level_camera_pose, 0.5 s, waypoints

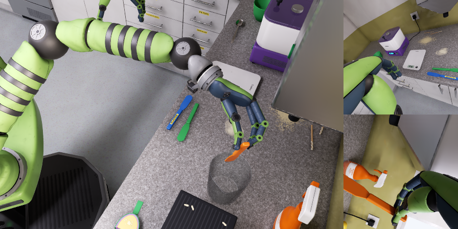R 162 541 327, 9 30 -95, 100 2 10, 13, tips 15 27 146, 23 55 144, 6 55 144. L -162 536 771, 0 100 0, -95 0 -31, 118, tips 15 27 141, 23 -110 144, 6 -110 144. Camera 870, 1 80 60, 100 -1 0
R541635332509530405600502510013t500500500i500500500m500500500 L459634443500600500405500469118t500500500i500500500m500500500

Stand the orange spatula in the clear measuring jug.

R540660333511533406599505514000t501512499i499493497m501495498
